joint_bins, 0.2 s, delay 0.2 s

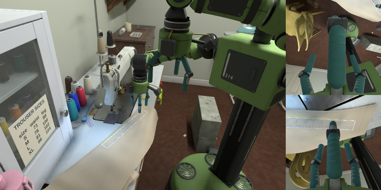R joints 47 56 -42 115 73 -108 79, 421 -280 844, -1 0 -100, -54 -84 1, 64. L joints 130 0 -112 54 -46 98 -131, 502 -8 1120, 0 0 -100, 0 -100 0, 102. Torso joints 648. Camera 846 342 1371, -49 -69 -52, -82 56 3

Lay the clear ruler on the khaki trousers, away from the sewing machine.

132 123 116 112 124 139 124 159 128 128 128 129 128 128 128 255 128
